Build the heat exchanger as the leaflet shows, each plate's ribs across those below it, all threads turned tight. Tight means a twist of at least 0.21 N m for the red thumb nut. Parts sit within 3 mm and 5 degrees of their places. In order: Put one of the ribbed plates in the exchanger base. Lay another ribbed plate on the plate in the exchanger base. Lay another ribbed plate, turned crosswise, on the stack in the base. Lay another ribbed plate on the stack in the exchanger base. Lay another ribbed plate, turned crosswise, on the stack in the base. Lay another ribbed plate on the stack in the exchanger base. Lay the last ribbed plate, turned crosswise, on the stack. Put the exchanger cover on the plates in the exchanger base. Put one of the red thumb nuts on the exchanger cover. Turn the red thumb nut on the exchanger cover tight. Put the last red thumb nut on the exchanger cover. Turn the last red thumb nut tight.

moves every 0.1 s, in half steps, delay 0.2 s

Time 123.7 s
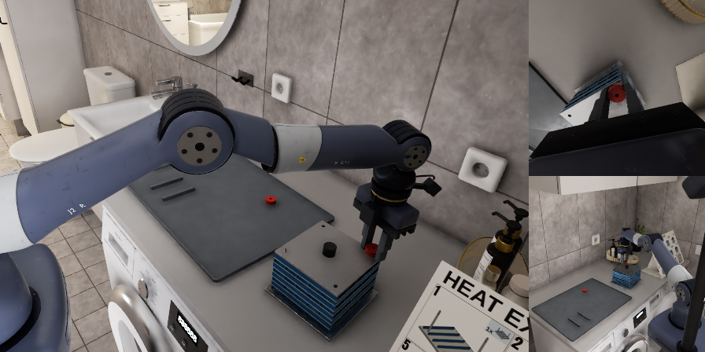C530 R561626397500600501546501411029e480557376

R498498499500500500510
R498498499498500499509
hold
hold
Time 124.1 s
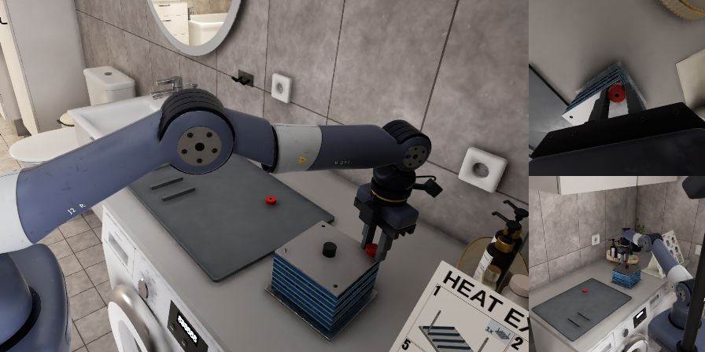C530 R561626397500600501545501411033e480557376

R498498499502488501500
R498498499502450501500
R497500497500410500500
R496500499500396500500
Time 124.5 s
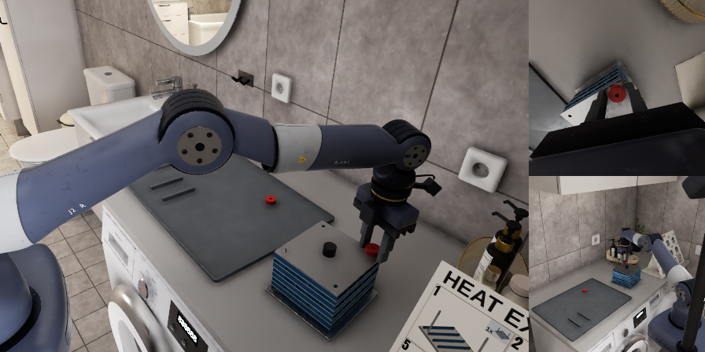C530 R561626397500600500553501415038e480557376

R498498499502394501500
R498498499502390501500
R499498497503390499500
R498498499503390499500
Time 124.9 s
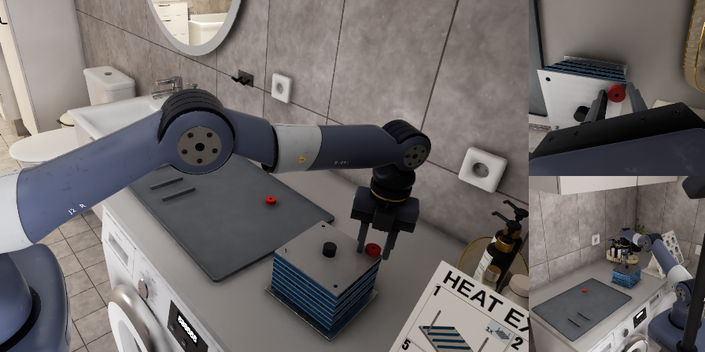C530 R561626397500600500597500477038e480557376

R498498499500392500500
R498500499500394500500
R498498499502394501500
R497498497502390501500
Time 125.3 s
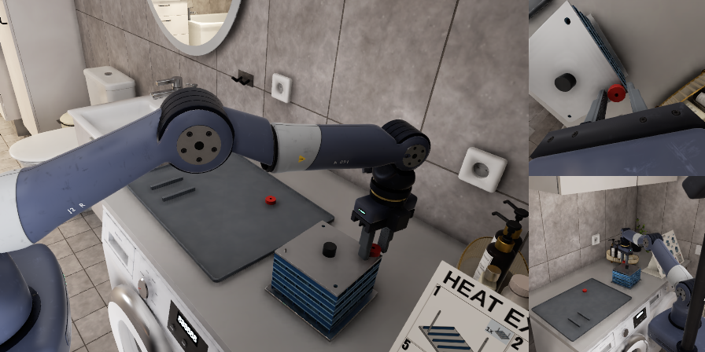C530 R561626397500600500583500556038e480556376

R497498497500390500500
R498498499500392500500
R498498499502394501500
R498500499502390501500
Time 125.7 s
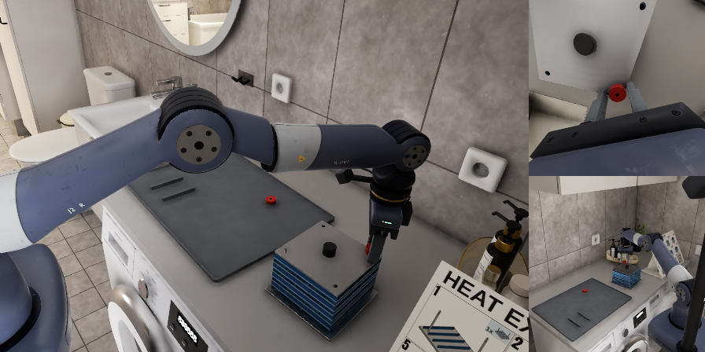C530 R561626397500600500515500599038e480556376

R498498499501392498500
R498498499501390498500
R498498499500392500500
R498500499500392500500
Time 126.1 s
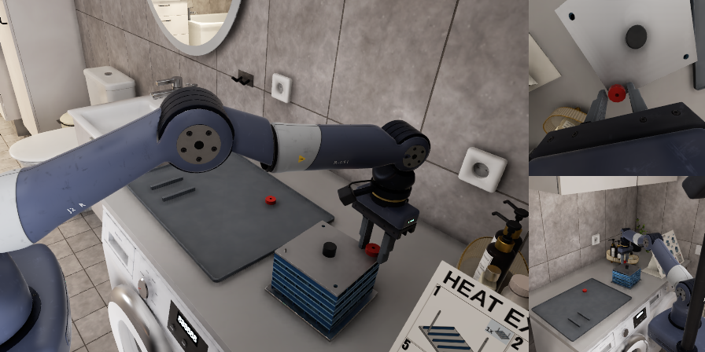C530 R561626397500600500438500578038e480556376

R498498499502392501500
R497498497502394501500
R497500497500390500500
R498498499500392500500
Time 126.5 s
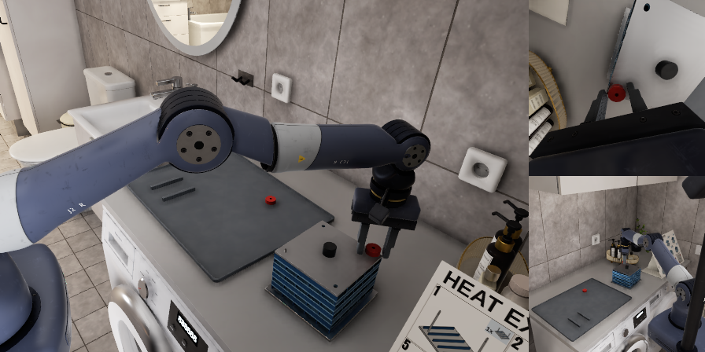C530 R561626397500600501400500508038e480556376

R498498499500392500500
R498498499502390501500
R498496499503390499500
R498498499503392499500
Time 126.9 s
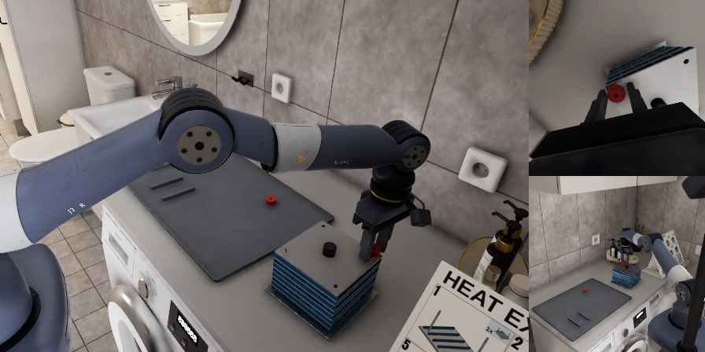C530 R561626397500600500427500432038e480557376

R498498499500404500500
R499500497500444500500
R498500499500480500500
hold
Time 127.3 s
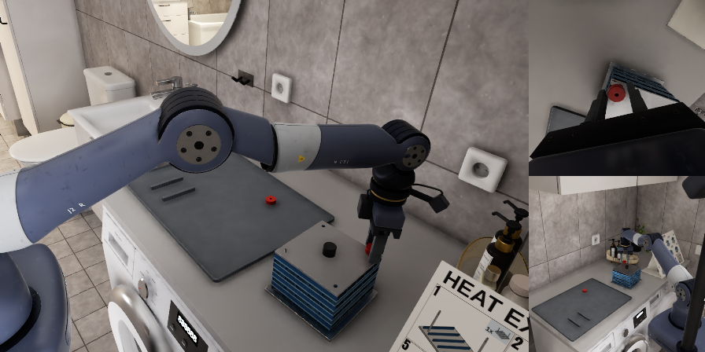C530 R561626397500600500492500400038e480556376

R498498499
R499498497500500500462
hold
hold
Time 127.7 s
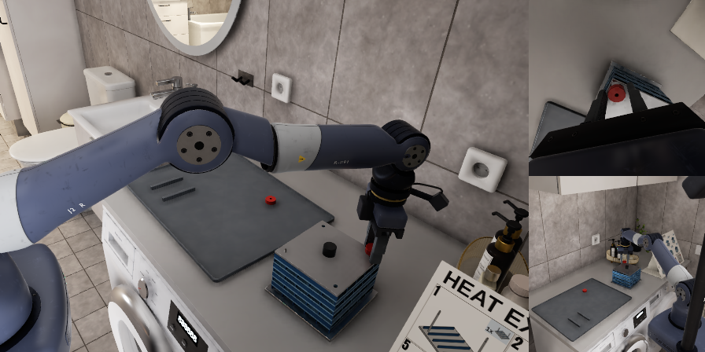C530 R561626397500600500495500400038e480556376

hold
R496498499500510500500
R496498499500550500500
R496498499500590500500
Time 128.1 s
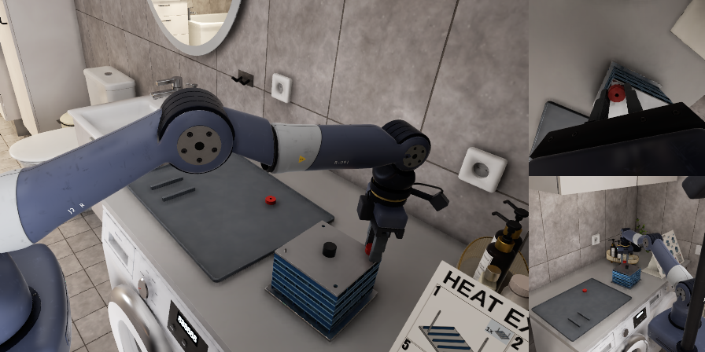C530 R561626397500600500495500400029e480557376

R497498497498606499500
R497498497498608499500
R497498497498610499500
R497498497498610499500
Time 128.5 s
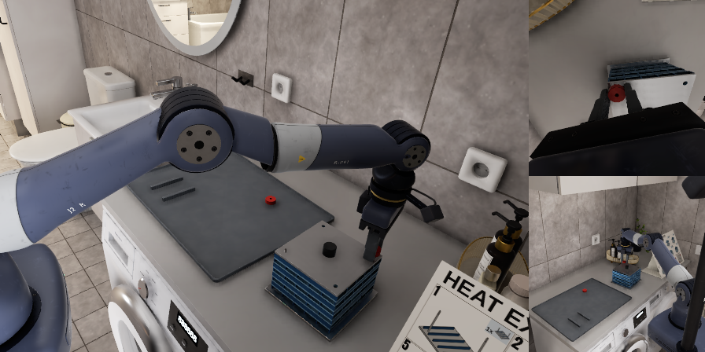C530 R561626397500600501435500424029e480556376

R497498497497608501500
R497498497499608502500
R497498497499610502500
R497498497497608501500
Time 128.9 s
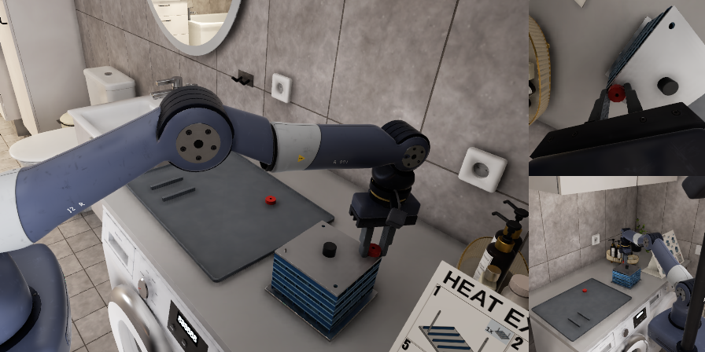C530 R561626397500600500400500496029e480556376

R496498499497610501500
R496498499500610500500
R496498499500608500500
R497498497499608502500
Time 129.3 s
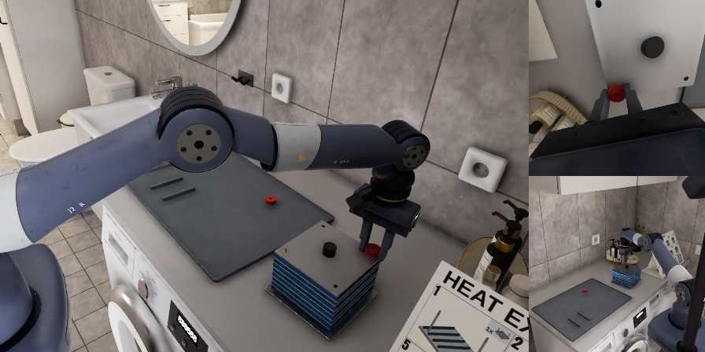C530 R561626397500600500430500571029e480556376

R497498497499610502500
R497498497498610499500
R497498497498608499500
R497496497497610501500
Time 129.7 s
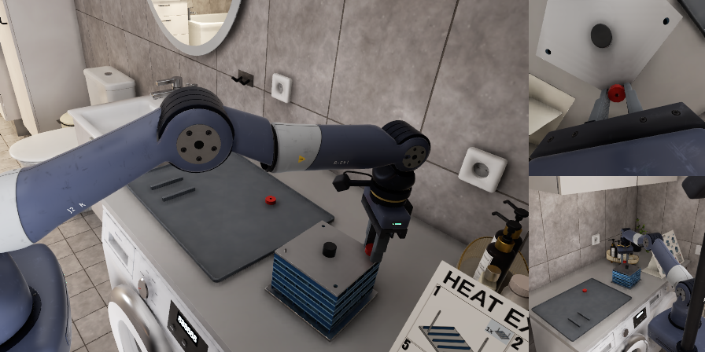C530 R561626397500600501504499600029e480556376

R497496497497608501500
R497496497498608499500
R497496497498608499500
R497496497497608501500
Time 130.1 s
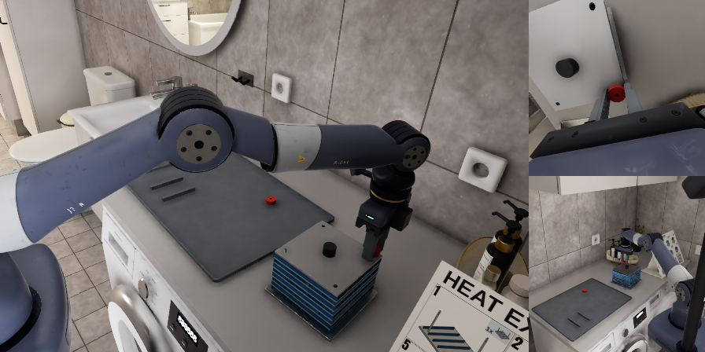C530 R561626397500600501576500565029e480556376

R497496497497608501500
R497496497498608499500
R497496497500610500500
R497496497500608500500
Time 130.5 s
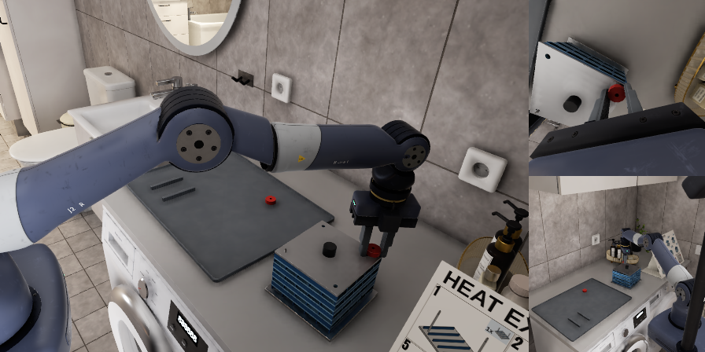C530 R561626397500600500599500488029e480556376

R497496497497610501500
R497496497497598501500
R497496497500560500500
R497496497500520500500
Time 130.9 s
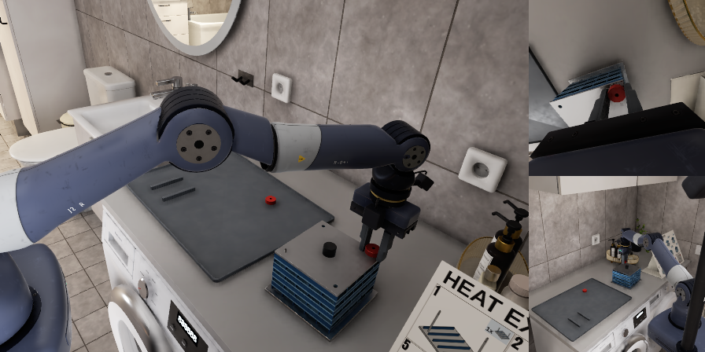C530 R561626397500600500560500420029e480556376

hold
hold
R497496497500500500510
hold
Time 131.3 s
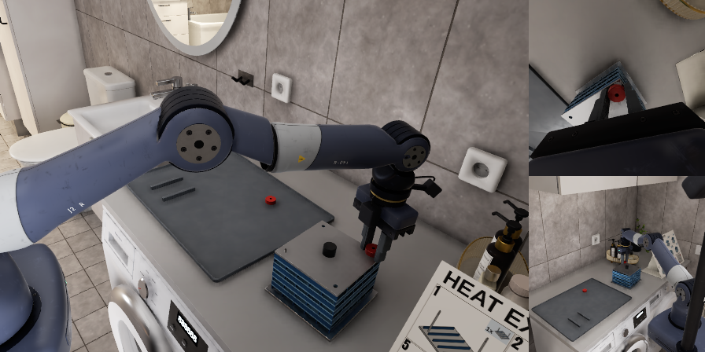C530 R561626397500600501546501411029e480556376

R498498499
hold
R498500499500488500500
R498498499500450500500
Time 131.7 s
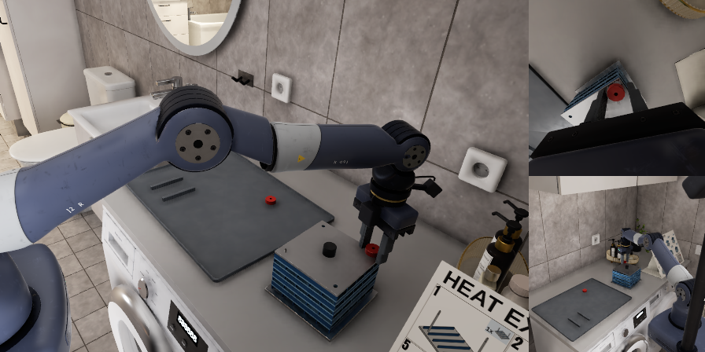C530 R561626397500600501545501411039e480556376

R498498499500412500500
R498498499500392500500
R498498499502392501500
R498498499502394501500
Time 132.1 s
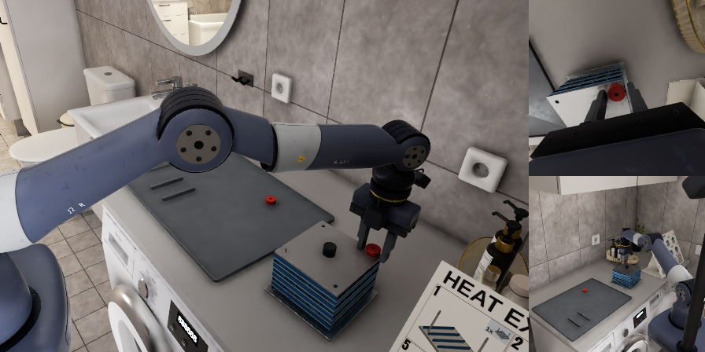C530 R561626397500600500581500441039e480556376

R498500499500392500500
R498498499501388498500
R498498499502390501500
R499498497502392501500
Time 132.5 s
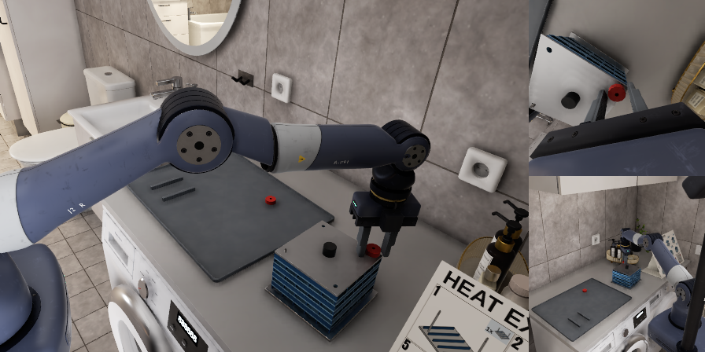C530 R561626397500600500598500518039e480556376

R498500499502390501500
R496498499500394500500
R498498499500390500500
R498498499502392501500
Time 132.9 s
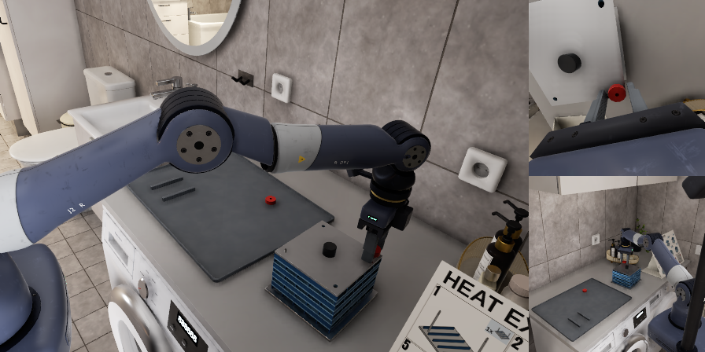C530 R561626397500600500553500585039e480556376

R498498499502394501500
R499498497500392500500
R498498499500390500500
R498498499502390501500
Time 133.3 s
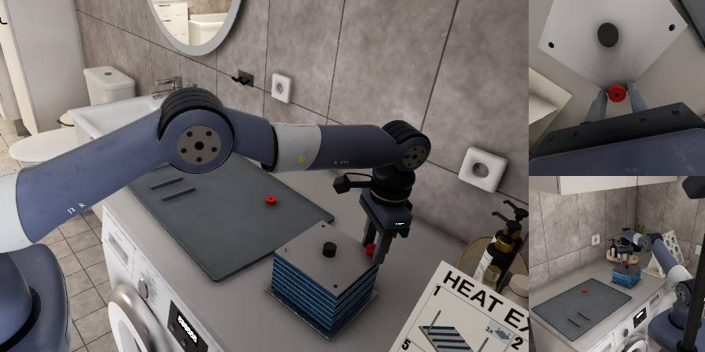C530 R561626397500600500475500597039e480556376

R498498499502392501500
R497498497503392499500
R498498499501392498500
R498498499500390500500
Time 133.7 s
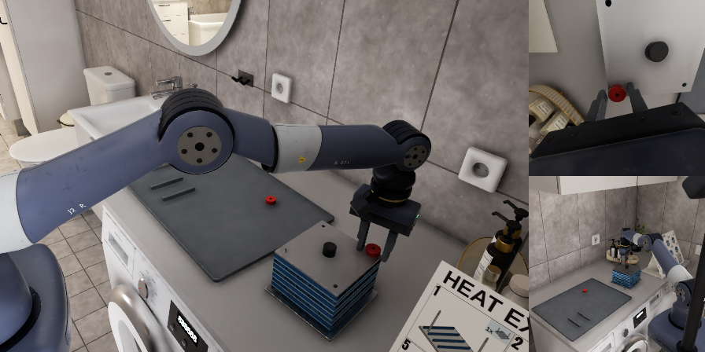C530 R561626397500600500412499547039e480557376

R498500499500390500500
R498498499502394501500
R498496499502392501500
R498500499500390500500
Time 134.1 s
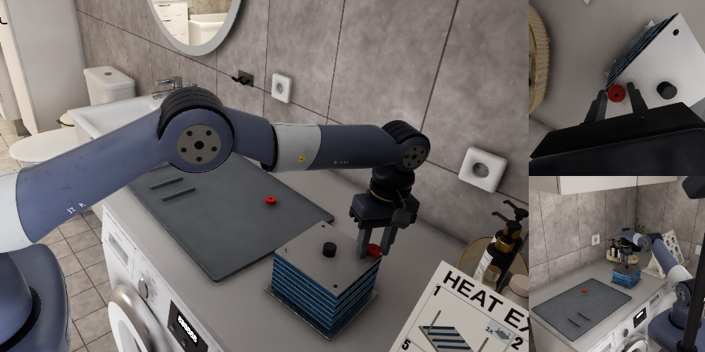C530 R561626397500600500405500468039e480556376

R499498497501390498500
R498498499503390499500
R498498499502404501500
R498500499500440500500
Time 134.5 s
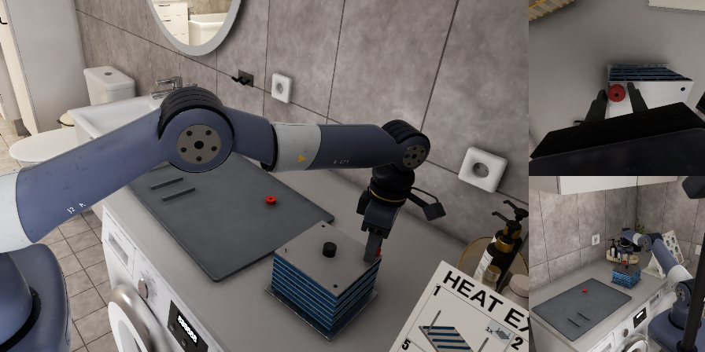C530 R561626397500600500460500409039e480556376

hold
hold
hold
R499498497500500500461
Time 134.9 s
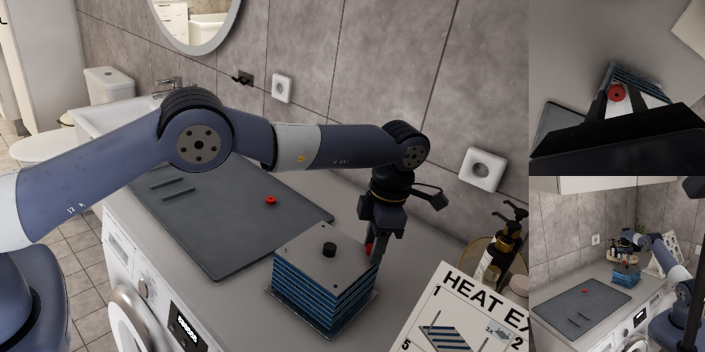C530 R561626397500600500495500400039e480556376

hold
hold
hold
R496498499500510500500
R496498499500550500500
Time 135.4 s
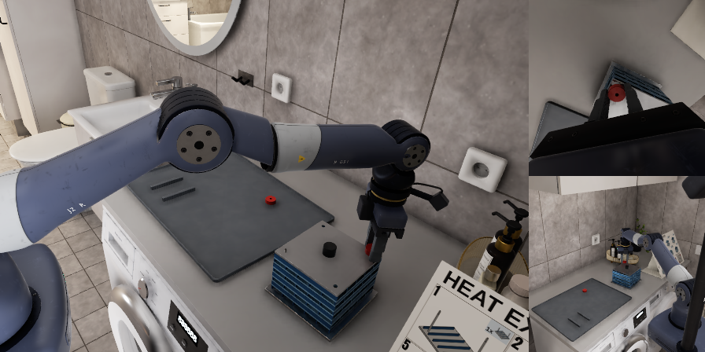C530 R561626397500600500495500400029e480556376

R496498499500590500500
R499498497500608500500
R499498497498610499500
R497498497498612499500
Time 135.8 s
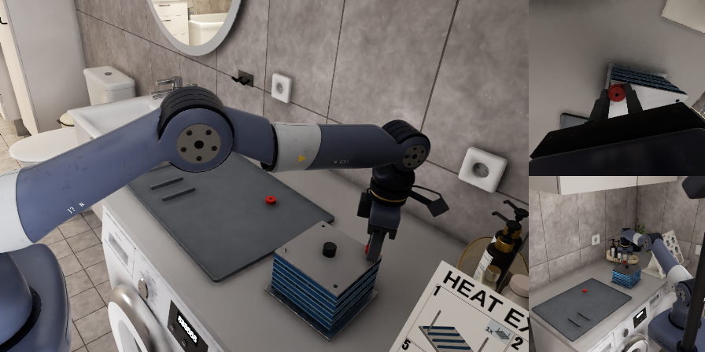C530 R561626397500600500461500408029e480556376

R497498497498610499500
R497498497497610501500
R497498497497610501500
R497498497497608501500
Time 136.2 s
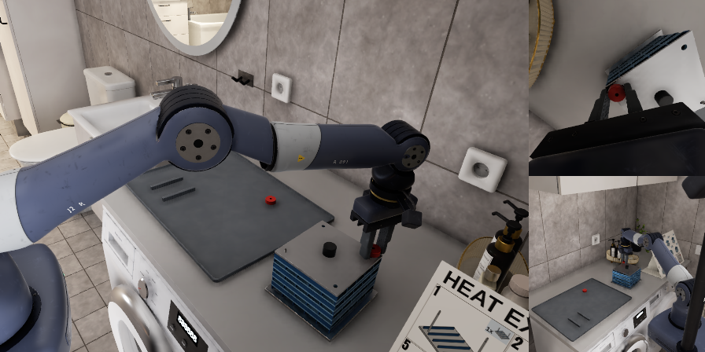C530 R561626397500600501406501466029e480556376

R497498497499608502500
R497498497499608502500
R497498497499610502500
R496498499499610502500
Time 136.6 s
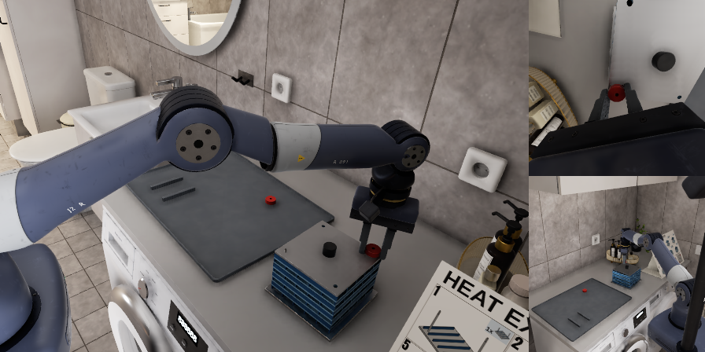C530 R561626397500600500411500546029e480556376

R496498499499610502500
R497498497497608501500
R497500497497610501500
R497500497498608499500
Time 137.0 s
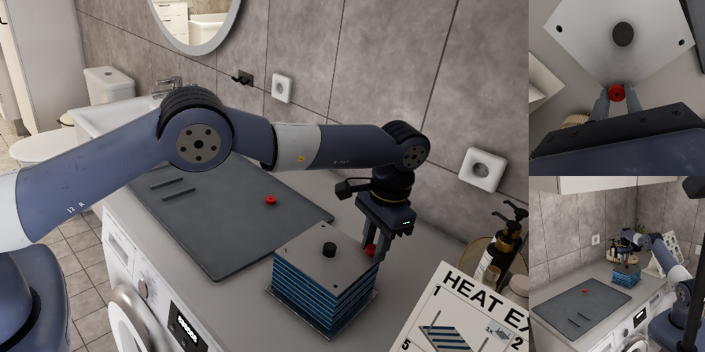C530 R561626397500600501473499596029e480556376

R497500497498606499500
R497500497498608499500
R497500497497610501500
R496500499497608501500
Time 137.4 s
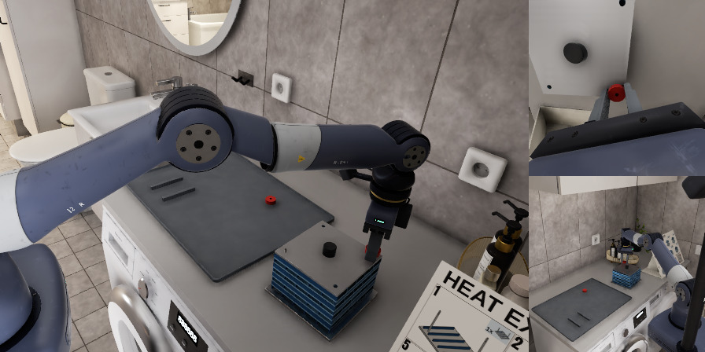C530 R561626397500600501552499585029e480556376

R496500499497608501500
R496500499497610501500
R496500499497610501500
R497500497499608502500
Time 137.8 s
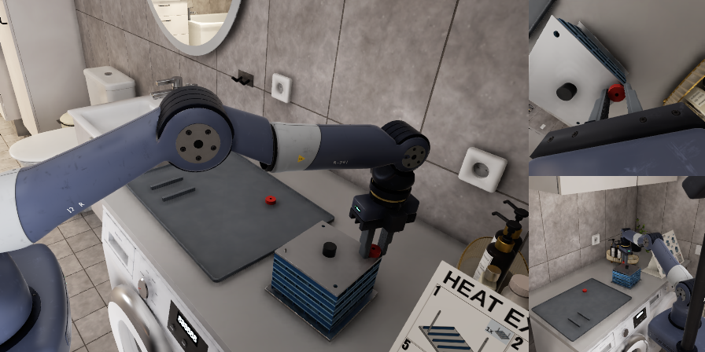C530 R561626397500600501598500520029e480556376

R497500497500610500500
R497500497500608500500
R496500499499600502500
R496500499499560502500
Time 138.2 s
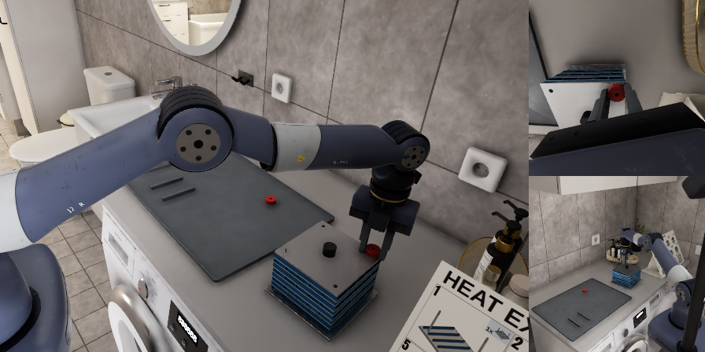C530 R561626397500600501581500442029e480556376

R496500499500518500500
hold
hold
R498498499
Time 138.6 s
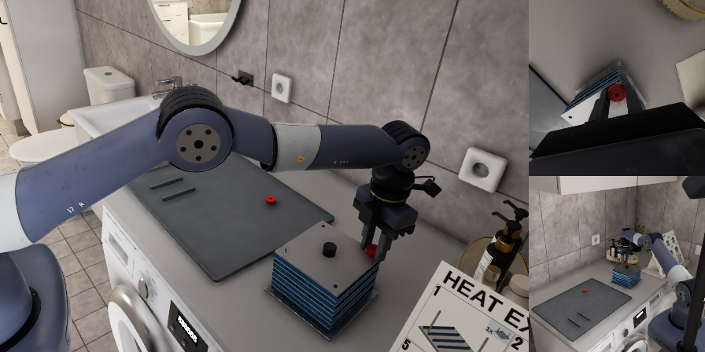C530 R561626397500600501546500411029e480556376

hold
hold
hold
R498498499500500500510
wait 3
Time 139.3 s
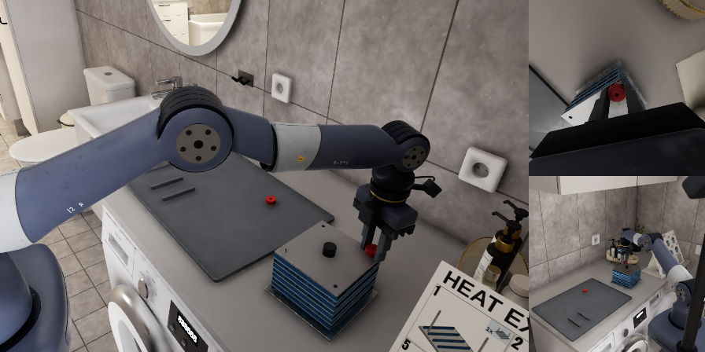C530 R561626397500600501546500411029e480556376

R498498499500494500500
R497498497500458500500
R497500497500416500500
R499500497500396500500
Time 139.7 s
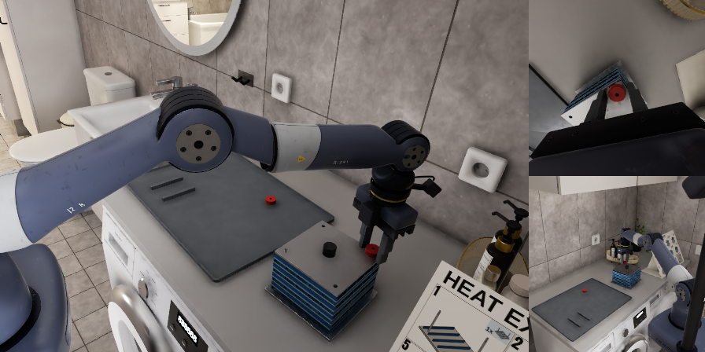C530 R561626397500600501547500412039e480556376

R498498499500394500500
R498498499502392501500
R498498499502392501500
R498500499502392501500
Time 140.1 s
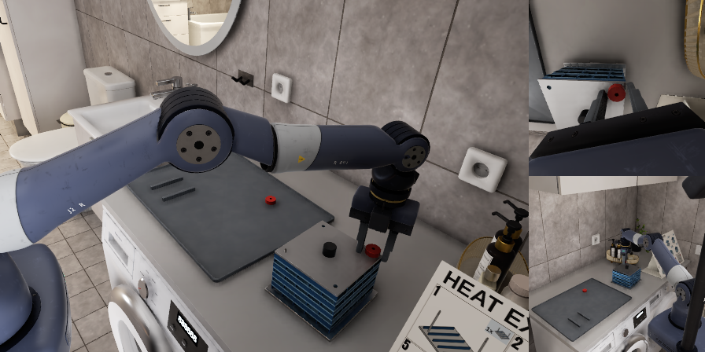C530 R561627397500600500593500464039e480556376

R498498499500392500500
R498498499500392500500
R498498499502392501500
R498498499502392501500
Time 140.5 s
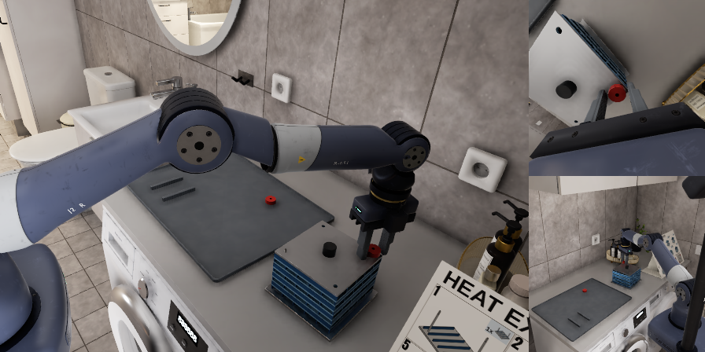C530 R561627397500600500590500544039e480556376

R499498497502392501500
R498498499502392501500
R498498499503392499500
R498498499501392498500
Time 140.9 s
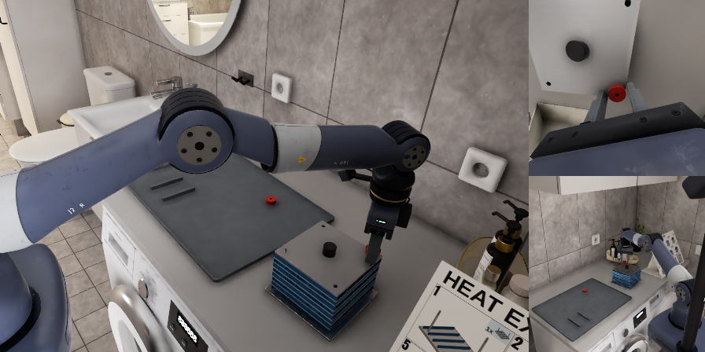C530 R561626397500600500529500596039e480557376

R497498497500390500500
R498500499500390500500
R498498499502392501500
R498498499502390501500
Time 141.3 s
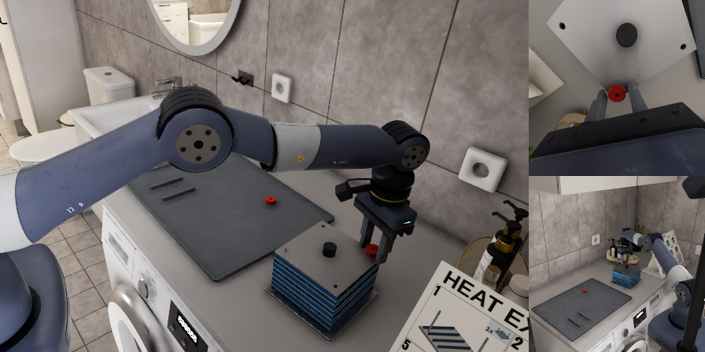C530 R561626397500600500459500591039e480556376

R499500497500392500500
R498498499501390498500
R498498499503392499500
R498498499502390501500
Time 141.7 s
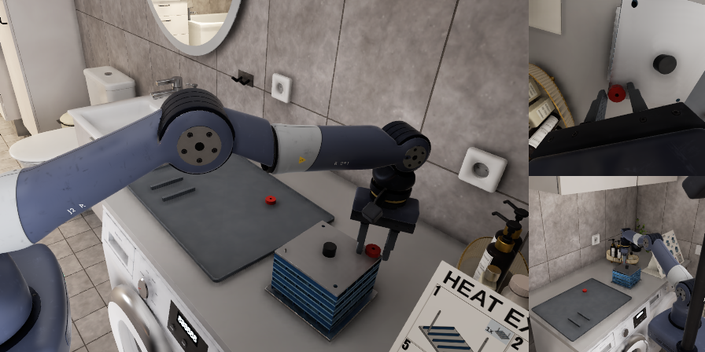C530 R561627397500600500402500522039e480557376

R499500497500392500500
R498498499501392498500
R498496499501390498500
R498498499500392500500
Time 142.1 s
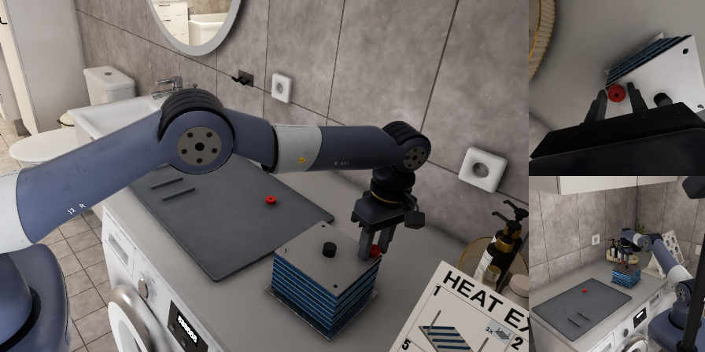C530 R561627397500600500417500444039e480557376

R498500499500398500500
R498500499502432501500
hold
R499498497500496500500
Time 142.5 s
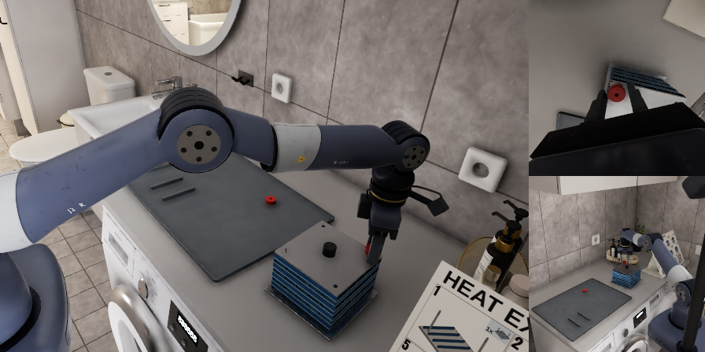C530 R561627397500600500484500401039e480556376

hold
R498498499500500500461
hold
hold
